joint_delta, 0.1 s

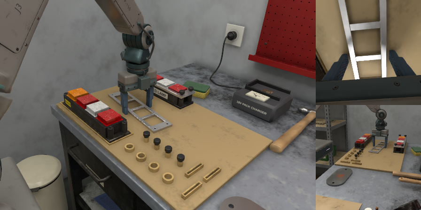R joints -33 38 -8 98 7 45 -64, 539 239 25, 0 -1 -100, 100 -8 0, 79. Torso joints 542. Base. Camera 109 -321 415, 60 65 -48, 75 -66 5

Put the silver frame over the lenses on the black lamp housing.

R500499500501500500500482 B500500500
